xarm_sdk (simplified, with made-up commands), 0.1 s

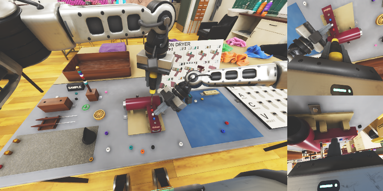R 356 -106 74, -17 68 -71, -97 -25 -1, 0. L 403 -87 206, 0 0 -100, 52 85 0, 29. Base. Head -8 47. Camera 118 -11 455, 68 -9 -73, -13 -99 0
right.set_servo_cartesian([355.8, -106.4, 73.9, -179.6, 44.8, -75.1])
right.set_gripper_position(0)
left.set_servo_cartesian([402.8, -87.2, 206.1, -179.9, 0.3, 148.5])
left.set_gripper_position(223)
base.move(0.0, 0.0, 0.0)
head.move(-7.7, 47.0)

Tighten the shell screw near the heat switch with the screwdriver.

right.set_servo_cartesian([355.1, -105.2, 71.0, -179.9, 44.8, -75.3])
left.set_servo_cartesian([402.8, -87.3, 208.1, -180.3, 0.0, 147.5])
left.set_gripper_position(151)
base.move(-0.1, 0.0, 0.0)
